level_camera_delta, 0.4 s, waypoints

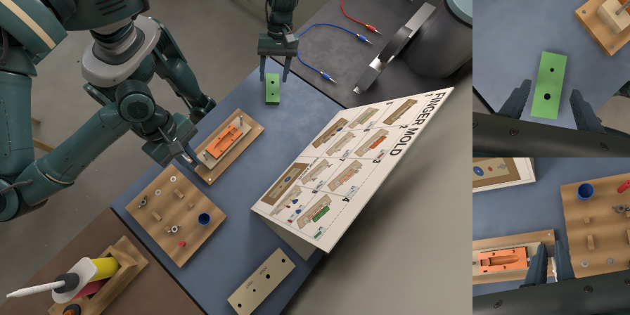R -118 555 186, 34 90 -27, -62 0 -78, 13. L 104 620 490, -4 89 -45, -100 0 7, 59. Base. Camera 672, -2 94 34, 100 2 0

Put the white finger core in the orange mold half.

R538497544501442500494 L501506501500497500500 B500500500
